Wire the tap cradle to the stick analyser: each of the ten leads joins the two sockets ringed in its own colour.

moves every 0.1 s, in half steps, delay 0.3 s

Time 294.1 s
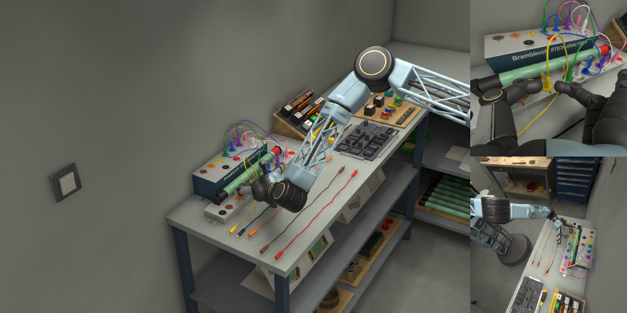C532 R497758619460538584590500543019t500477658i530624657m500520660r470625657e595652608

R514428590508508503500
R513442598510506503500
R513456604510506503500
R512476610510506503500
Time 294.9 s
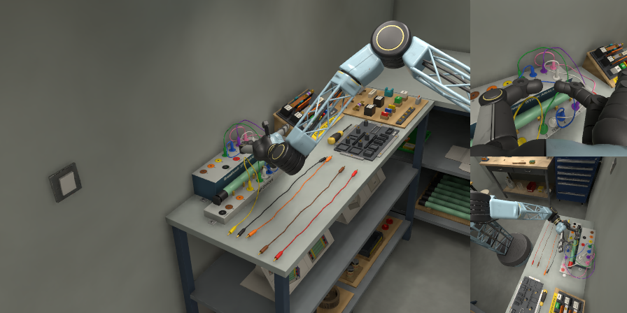C532 R502733650466528590593501536019t500477658i530624657m500520660r470625657e608637615

R496530522
R497518510
R498508502
hold
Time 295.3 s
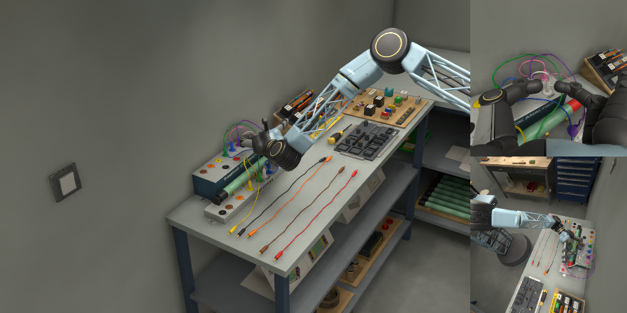C532 R502737666467523592594500533019t500477658i530624657m500520660r470625657e609644618

hold
R500500500500502500500
hold
hold
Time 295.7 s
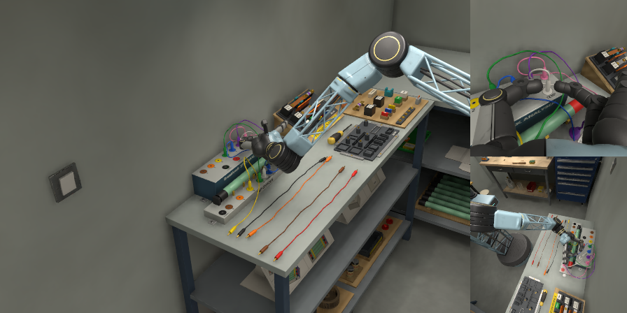C532 R502740667467522592594500534019t500477658i530624657m500520660r470625657e609646619

hold
R497514514
R491528529
R489530535
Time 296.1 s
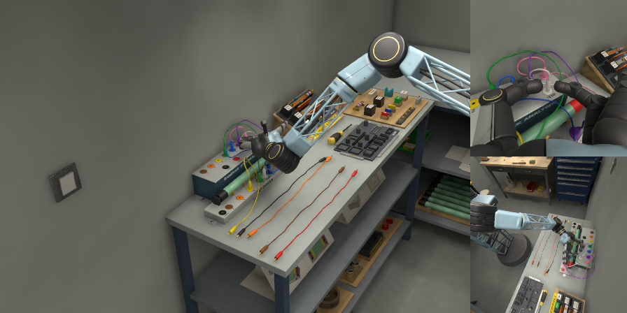C532 R502740667468522592594500533019t500477658i530624657m500520660r470625657e609647618

R491518529
R494506520
R497504516
R497502510
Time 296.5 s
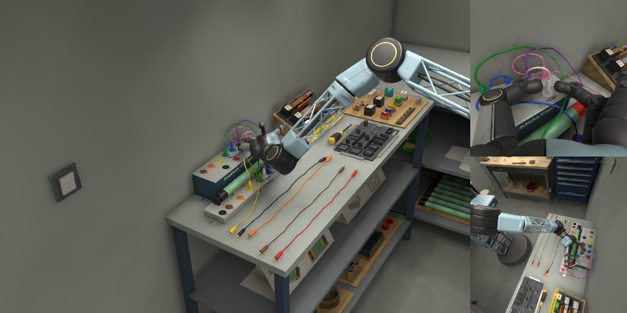C532 R500745673468522592595500533019t500477658i530624657m500520660r470625657e608651619

hold
hold
hold
hold
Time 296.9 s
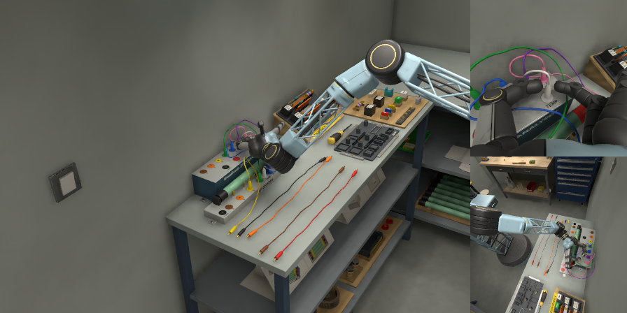C532 R499745675468522592594500533019t500477658i530624657m500520660r470625657e607653619

Rt500504500m500496500
Rt500505500m500495500
Rt500505500m500495500
Rt500504500m500495500
Rt500504500m500495500
Rt500504500m500498500
Rt500502498m500495497r500499501
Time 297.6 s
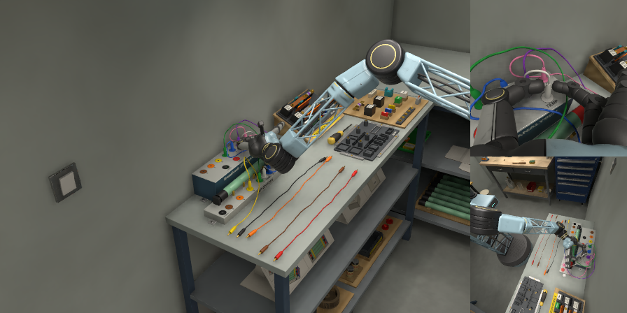C532 R499745675468522592594500533010t500481658i530624657m500515660r470625657e607652619

Rt500507494i500495505m500486491r500495505
Rt500512491i500493506m500478485r500493506
Rt500514490i500493506m500476483r500492507
R500500500498500500500t500515491i500490508m500475484r500491507
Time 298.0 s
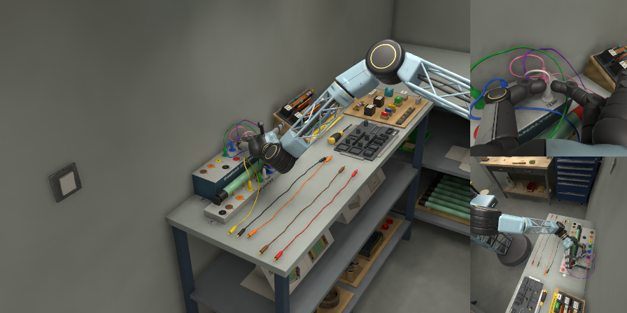C532 R499745675468522592594500533006t500484659i530624657m500513661r470625657e607652619

R500502500494500497500t500516491i500494504m500475484r500493505
R500506500492500497500i500496503m500475483r500494504
R500512502t500517490i500497502m500473482r500496503
R500516502i500496503r500495503
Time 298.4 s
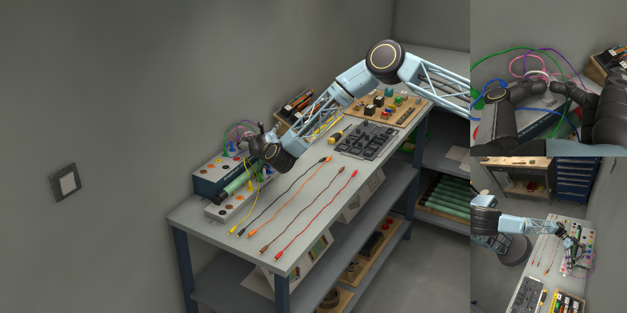C532 R499745675468523592594500533002t500485657i530614666m500510658r470615665e608652619

R500522500i500498501
R500524498r500498501
R500524500r500497501
R500526500i500497502r500497502
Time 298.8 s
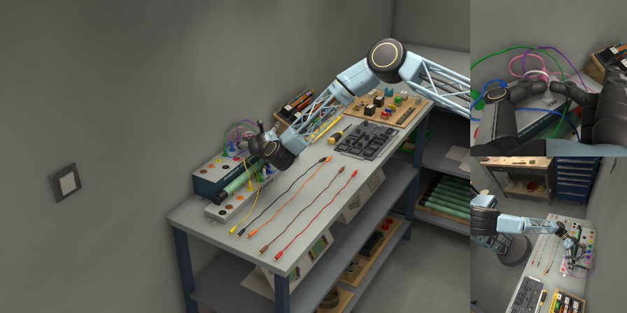C532 R499746676468526591594500533001t500485657i530609670m500510659r470608670e608652620

Ri500495503r500496502
Ri500496502r500496502
Rr500498501
Ri500498501r500498501
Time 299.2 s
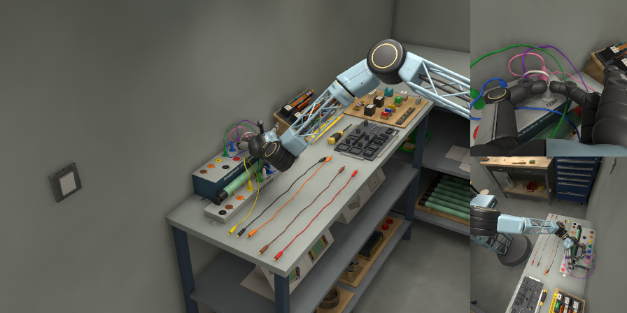C532 R499746676468526591595501533002t500485657i530607671m500511659r470603673e608653620

Ri500496502r500498501
hold
hold
R500512500i500498501r500498500
R500500500
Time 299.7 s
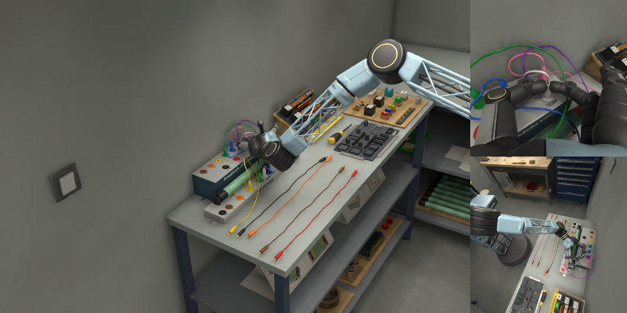C532 R499746676468526591594501533002t500485657i530601674m500511659r470599675e608653620

R500498500i500498501r500498501
R500498500r500498501
hold
hold
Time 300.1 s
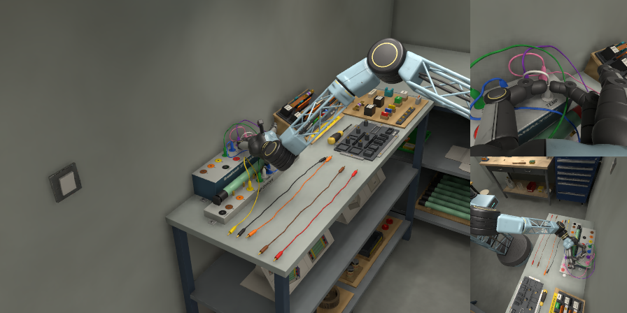C532 R499746676468527591594500533001t500485657i530598675m500510659r470597675e608652620

Rt500515491i500502499m500476484r500502499
Rt500506495i500513493m500489492r500514493
Rt500495500i500517490m500504499r500521487
Rt500491502i500522484m500510501r500524484
Rt500491502m500511502
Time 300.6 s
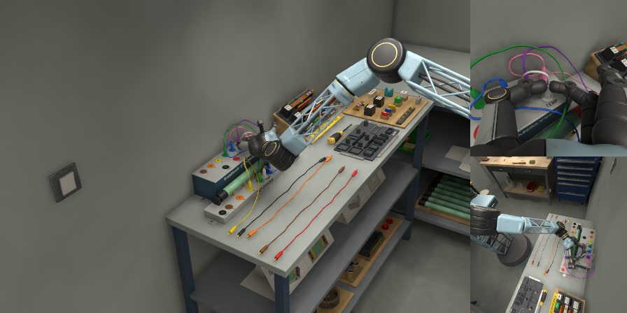C532 R499746676468526591594500533001t500485657i530599675m500510659r470597675e608651620

Rt500494501i500510492r500509492
Rt500498500i500505496m500503501
Rr500502498
Rm500499500r500503497
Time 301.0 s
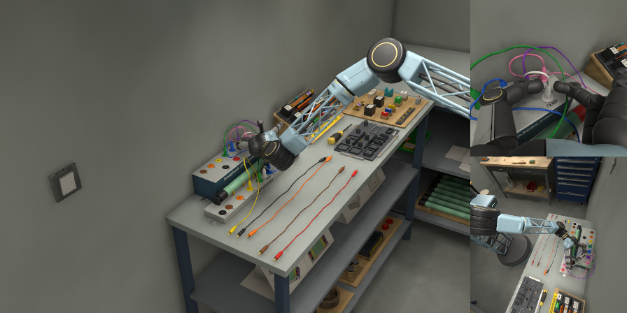C532 R499745676468526591594500533019t500478658i530621660m500520660r470623659e608651620

Rr500503497
Rr500505496
R500502498r500503497
R503500492
R508496481r500505496
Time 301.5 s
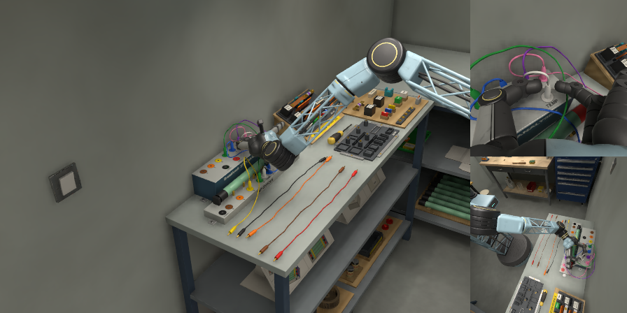C532 R499746676468526591594500533021t500476658i530625657m500521660r470620661e608651620

R511488469r500505496
R516478457
R513468445494502501500
R506458432484504505500
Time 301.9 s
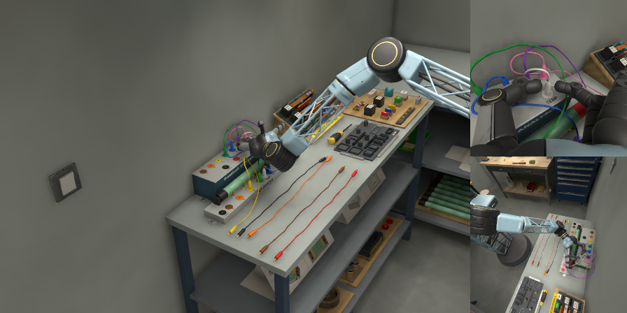C532 R500745673468526591594500533021t500477658i530625657m500521660r470621660e608651619

R494458413469510505500e514456495
R482472390455514504500
R471490375447516503500
R466504368444516499500
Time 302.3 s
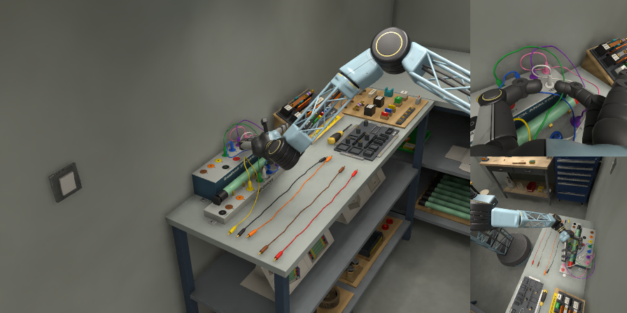C532 R502739661469532589595504531021t500477658i530625657m500521660r470624657e610643618

R464514368444516495500e475516486
R462520370445516491500e469532485
R461528372443516489500e461546482
R461534374443514487500e458554480
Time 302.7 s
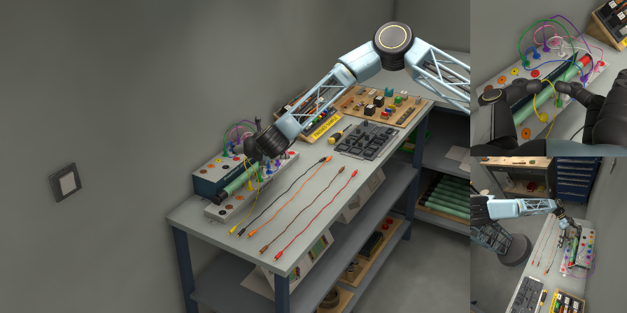C532 R497737636478562576597514517021t500477658i530625657m500521660r470624657e609639616

R461538376445514485500e452562474
R459544380445514485500e449574469
R459550382445514483500e443584461
R460558384445512483500e446592457
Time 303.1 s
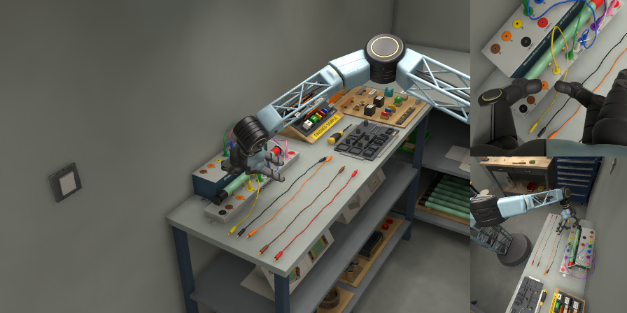C532 R490743609491587549600510502021t500477658i530625657m500521660r470625657e602647612

R467558397451510484500
R475556421461508486500
R482546450475504492500
R490536473
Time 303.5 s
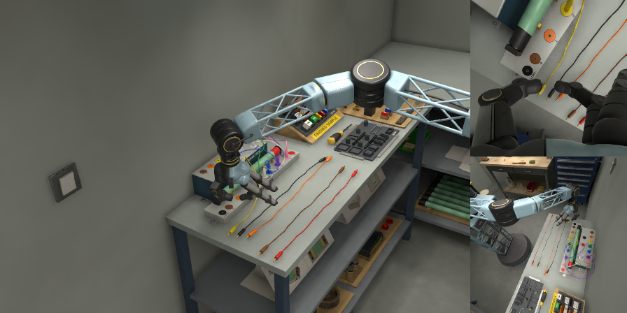C532 R482754585505599514600496491021t500477658i530625657m500521660r470625657e590662604

R495522489496500502500
hold
hold
hold
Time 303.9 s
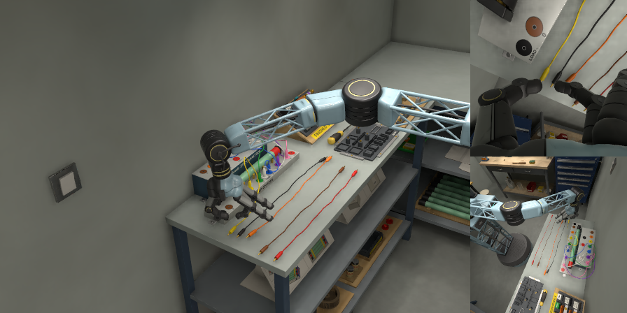C532 R479763575511599499599489490021t500477658i530625657m500521660r470625657e584674597

hold
hold
R498512502500508500500
R496526504500514500500
R495540506500518500500
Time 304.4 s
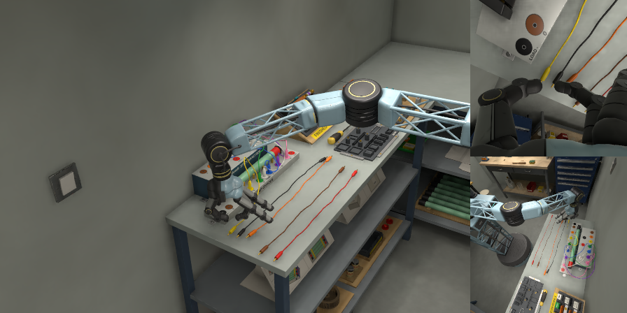C532 R479763575510599499599490490021t500477658i530625657m500521660r470625657e584675597

R495540506500516500500
R498536504500510500500
R500528502
R502518500
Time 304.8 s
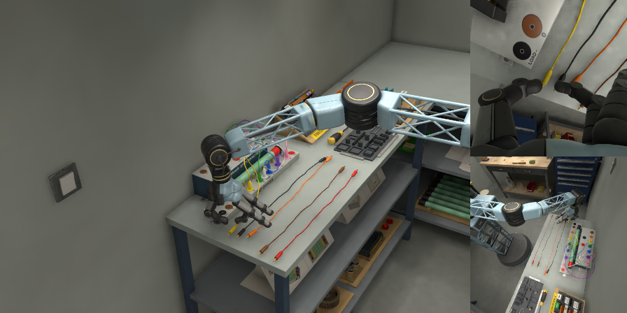C532 R478768576510599498598490482021t500477658i530625657m500521660r470625657e583678597

R504508498
hold
hold
hold
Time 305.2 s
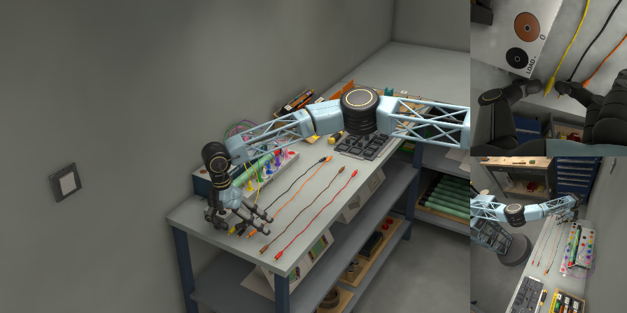C532 R478774576510599497597489478021t500477658i530625657m500521660r470625657e583681596

R500498500t500504500m500496500
R500496500t500505500m500495500
Rt500505500m500495500
Rt500504500m500495500
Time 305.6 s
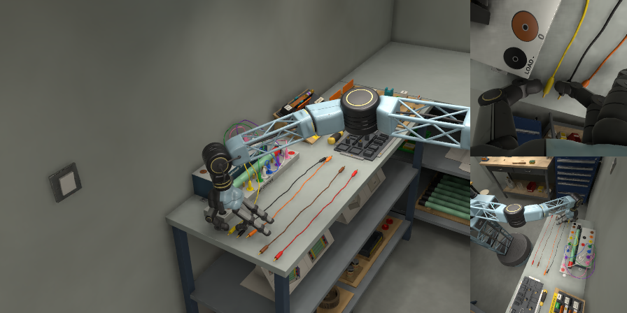C532 R478774576510599497597490478021t500477658i530625657m500521660r470625657e583681596

Rt500503500m500495500
Rt500504500m500495500
Rt500504500m500494500
Rt500505499m500494499
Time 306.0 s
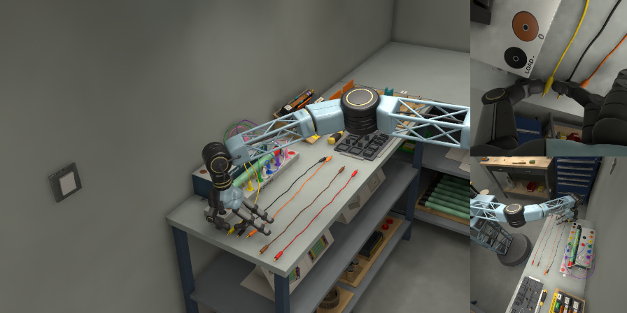C532 R478774576510599497597490478010t500482658i530625657m500515660r470625657e583681596

Rt500503497m500494496
R500498500t500509493i500496503m500483489r500496503
R502492500t500516489i500493506m500474481r500493506
R502480500t500518487i500493506m500472478r500493506
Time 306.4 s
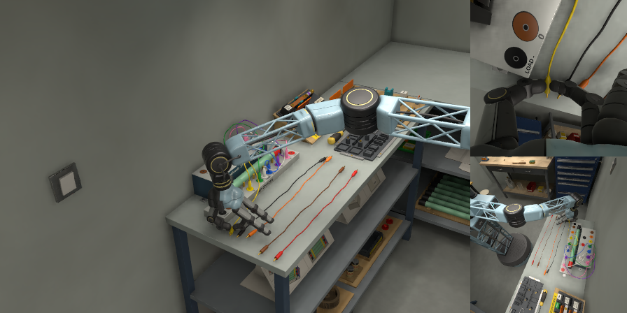C532 R478774576510599497597490478004t500484659i530625657m500511662r470625657e583681596

R500464500t500520487i500492506m500471478r500492506
R500454500i500492506r500492506
R500466500i500492506r500492506
R502486500t500520486i500492505r500492505
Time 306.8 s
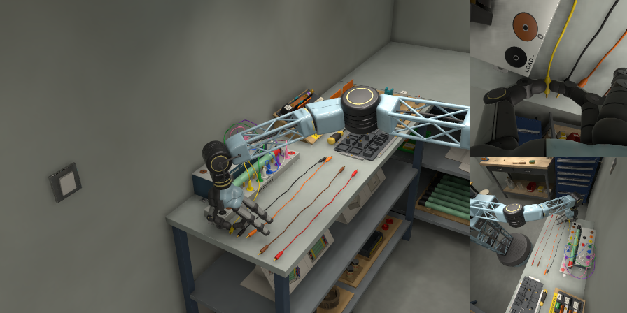C532 R478772576510599497597490478003t500484659i530619662m500511661r470619662e583680597

Ri500493505r500492505
hold
R502494502i500496502r500494503
R509476513500494500500i500501499
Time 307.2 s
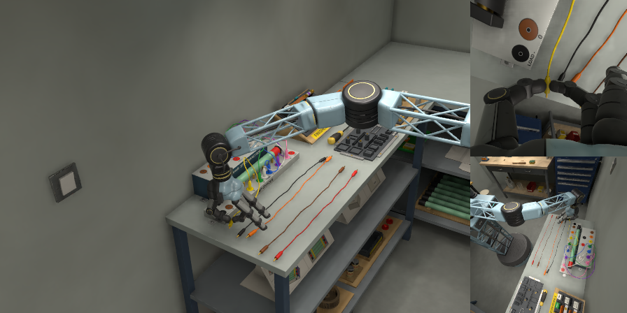C532 R478766576510599497597490478003t500484659i530609669m500511661r470609669e584676597

R521452530500486500500i500502499r500496502
R541430558500476502500i500498501r500495502
R557424581500468502500i500498501
R566424594502462504500e577450581
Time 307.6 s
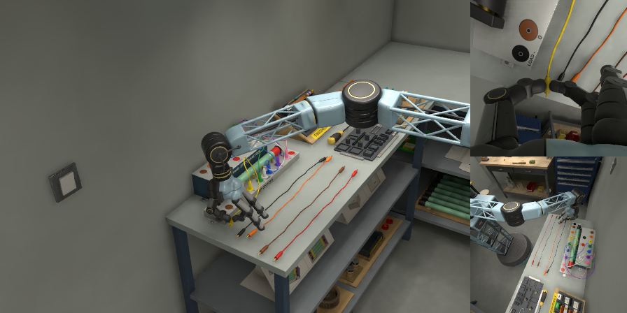C532 R479764576510599498597490479003t500484659i530604673m500511661r470601674e584675598

R567428599504462504500i500499500r500498501e581456578
R567432601508462505500i500498501r500498501
R565432600509464507500i500497502m500471479
R567436601513466507500i500496502
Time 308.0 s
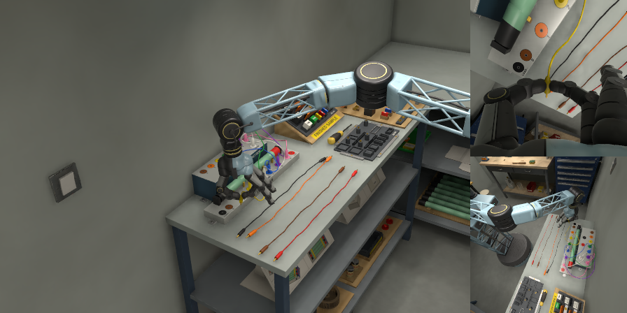C532 R489749591508600501600492500003t500484659i530604673m500511661r470596676e596665611

R567438603517468510500i500498501
R565440604521470510500e600448549
R563440606523472510500i500499500e602450543
R561440606527476512500e603450538
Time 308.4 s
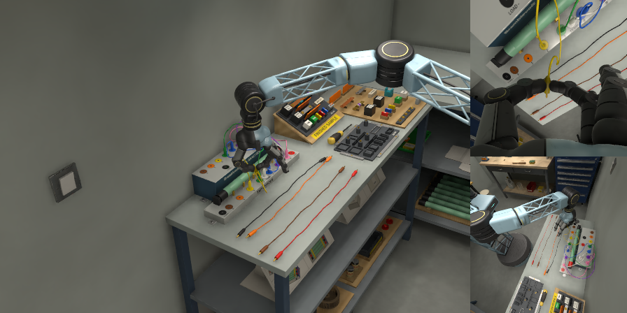C532 R502736612501600509597497525003t500484659i530601674m500511661r470595676e615654625

R559440606529478513500e606450532
R558442608529480515500i500497501e604454526
R554444611531482515500e603456519
R546444615533484515500e597464515
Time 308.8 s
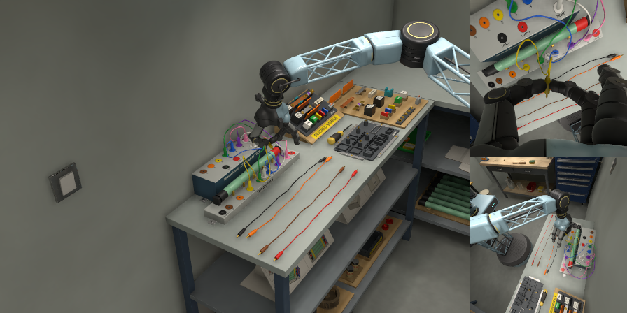C532 R515723634489596524590499544003t500484659i530598675m500511661r470595676e636643635

R536446614533486515500e585472512
R514452616533488517500e563486510
R486460611534490519500e533500507
R437488575534492519500e480520502
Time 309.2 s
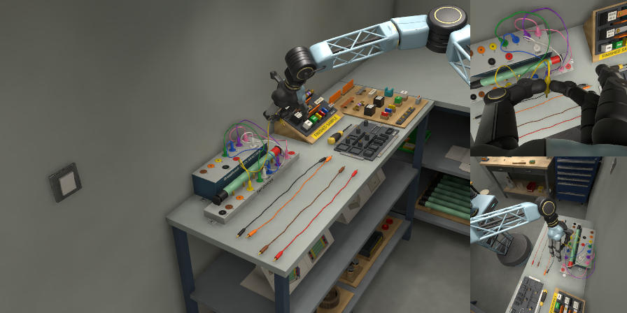C532 R525711657475587542583497555003t500484659i530596676m500511661r470595676e657635639

R395516527534492519500e432538498
R371540482536492521500e402552493
R375552457536494521500e396566491
R383560441536496523500e393578486
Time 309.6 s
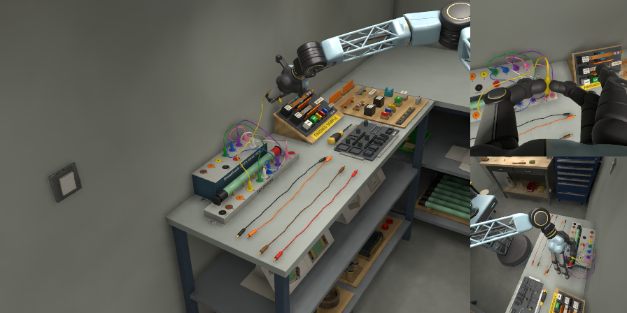C532 R523703679461572558579494561003t500484659i530595676m500511661r470595676e663635640

R386564433536496523500e393588480
R390570430536496525500
R396574428534496525500
R400580425534496525500
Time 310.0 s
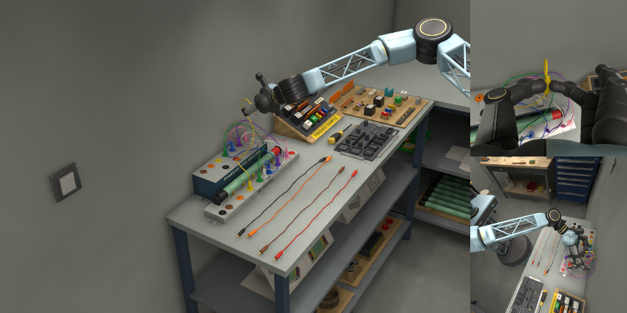C532 R498712673450551571578489562003t500484659i530595676m500511661r470595676e643646639

R408584427532496525500e393612444
R427580437528496521500
R450568453521498516500i500499500m500470478
R472546471511498511500
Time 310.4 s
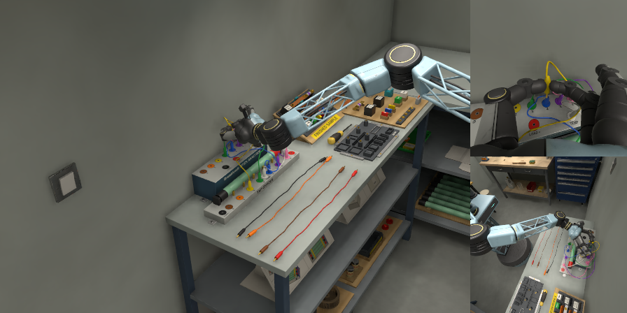C532 R477726660443525578578487561003t500484659i530595676m500511661r470595676e621665631

R486534483
R495516493
R498508498500500500500
R500500500
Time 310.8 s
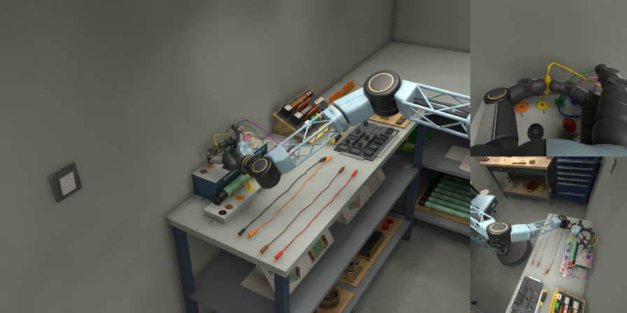C532 R466739651440507579578487561003t500484659i530594676m500511661r470595676e608681622

hold
hold
R502504502
R502510502
